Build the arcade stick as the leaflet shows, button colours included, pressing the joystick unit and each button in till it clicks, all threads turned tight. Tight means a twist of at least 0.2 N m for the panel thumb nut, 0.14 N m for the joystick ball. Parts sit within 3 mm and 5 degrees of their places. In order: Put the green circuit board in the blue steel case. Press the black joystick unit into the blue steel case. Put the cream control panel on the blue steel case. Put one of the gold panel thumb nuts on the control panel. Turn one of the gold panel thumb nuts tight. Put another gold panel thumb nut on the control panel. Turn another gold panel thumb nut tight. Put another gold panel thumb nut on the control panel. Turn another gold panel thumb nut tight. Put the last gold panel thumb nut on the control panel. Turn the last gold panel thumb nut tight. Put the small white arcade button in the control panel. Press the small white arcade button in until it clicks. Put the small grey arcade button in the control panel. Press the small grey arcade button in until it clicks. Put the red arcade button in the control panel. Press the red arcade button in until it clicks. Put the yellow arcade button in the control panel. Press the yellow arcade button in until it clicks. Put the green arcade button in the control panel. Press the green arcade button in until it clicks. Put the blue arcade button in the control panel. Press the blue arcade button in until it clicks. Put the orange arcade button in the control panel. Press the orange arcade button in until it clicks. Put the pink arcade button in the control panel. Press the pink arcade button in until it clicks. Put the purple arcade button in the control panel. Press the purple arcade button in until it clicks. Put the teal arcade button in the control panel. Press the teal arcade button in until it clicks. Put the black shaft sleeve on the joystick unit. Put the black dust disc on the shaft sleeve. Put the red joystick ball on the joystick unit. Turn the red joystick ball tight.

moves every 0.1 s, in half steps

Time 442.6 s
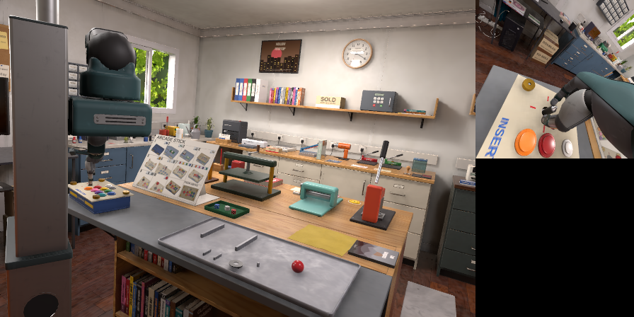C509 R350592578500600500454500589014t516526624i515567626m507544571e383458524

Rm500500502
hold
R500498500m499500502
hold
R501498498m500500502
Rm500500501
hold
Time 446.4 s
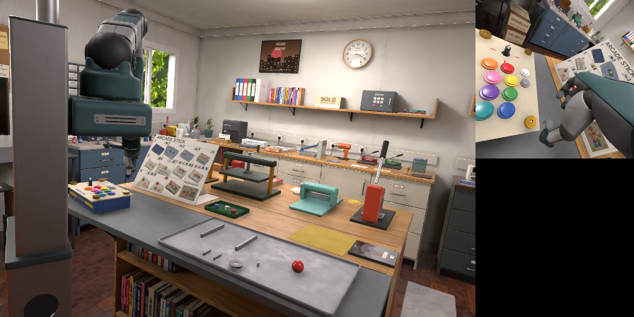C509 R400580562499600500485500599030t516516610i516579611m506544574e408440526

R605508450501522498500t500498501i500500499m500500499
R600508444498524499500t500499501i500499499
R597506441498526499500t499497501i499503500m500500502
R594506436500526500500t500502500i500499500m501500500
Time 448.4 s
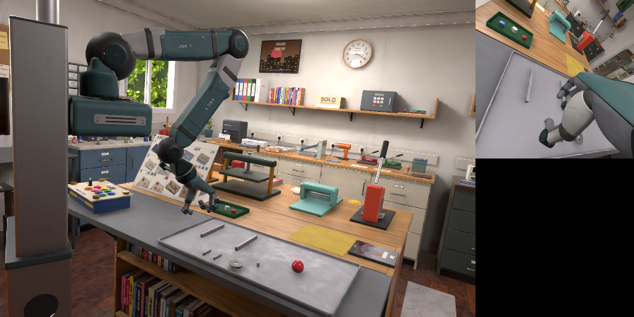C509 R481586486499600500588501547030t516516608i516578608m506544574e493455492

R565504423498538499500
R566504420498538499500
R571504417499538498500
R572504413498536499500
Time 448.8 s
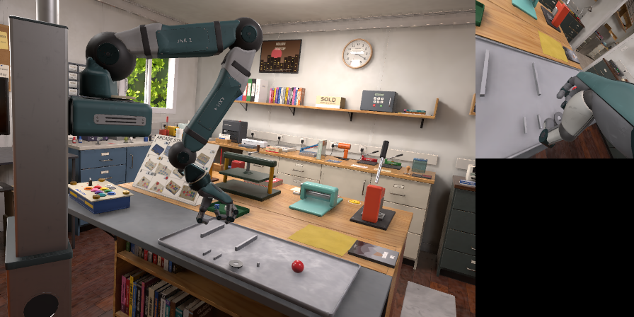C509 R495587470500600500598500520030t516516608i516578608m506544574e502453470

R571506415498534499500
R562516425500528500500
R550526438498522499500
R531536459498512499500
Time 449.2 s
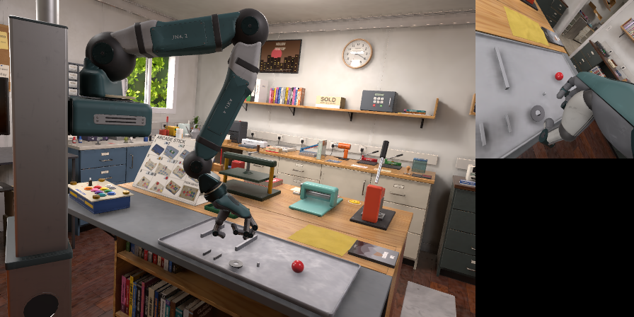C509 R507590456499600501600501502030t516516608i516578608m506544574e504453453

R515540477498506499500
R505526489
hold
hold
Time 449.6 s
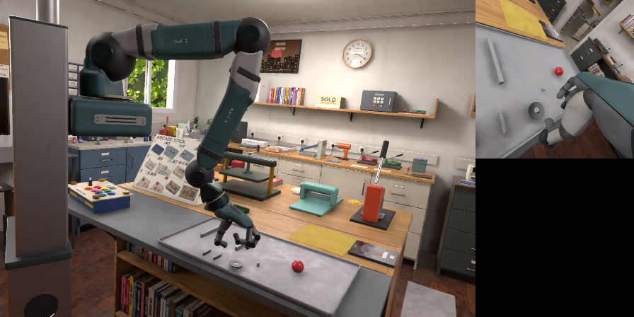C509 R509595453500600500600500500030t516516608i516578608m506544574e505458450

hold
R503514505
R506530508500498500500
R507536511500496500500
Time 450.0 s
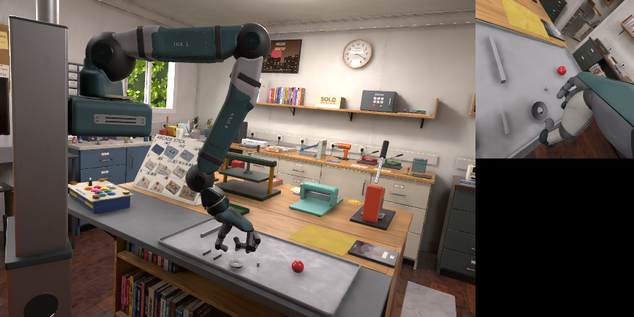C509 R510600454500600500600500501030t516516608i516578608m506544574e506461450

R507534511
R504530507
R501528502
R499526502
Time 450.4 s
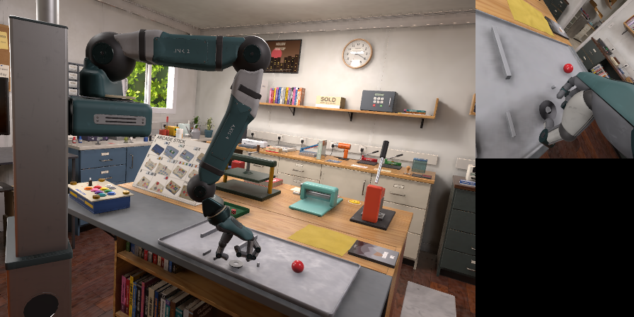C509 R510606456500600500600500502030t516516608i516578608m506544574e507468452

R500524500
R500514500
hold
R500500500
Rt501503499i501496500
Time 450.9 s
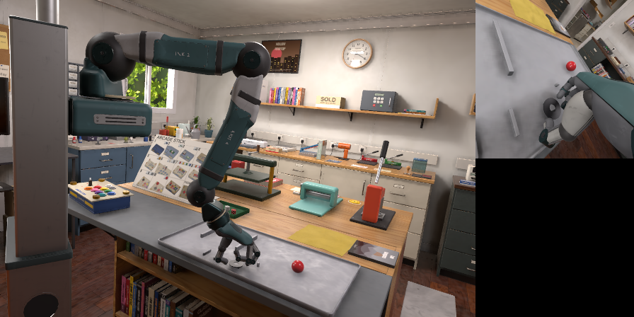C509 R510609456500600500600500502030t516516608i516578608m506544574e507471452

Rt501504499
Ri501495500
Rt500505500i500495500
Rt500504500i500495500
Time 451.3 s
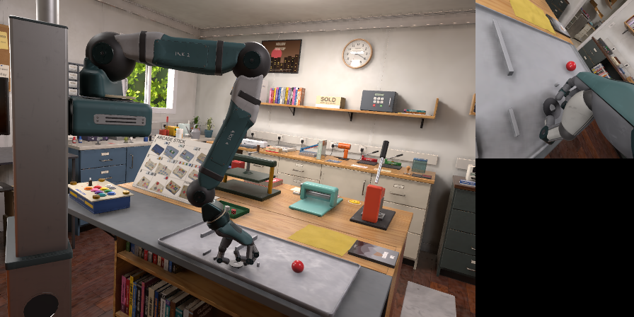C509 R510609456500600500600500502022t516521607i517572608m506544574e507471452

Ri500495500
Ri501495500
Rt500499499i500498499
Rt500502498i500497498m500500497
